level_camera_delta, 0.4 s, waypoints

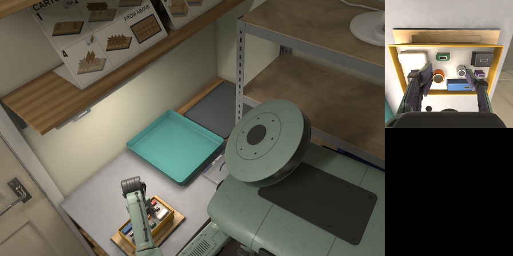R -305 1219 673, -2 100 0, -66 -1 -75, 72. Base. Camera 1300, -6 71 70, 100 9 0

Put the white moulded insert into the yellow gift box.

R500511500500500500490 B500500500
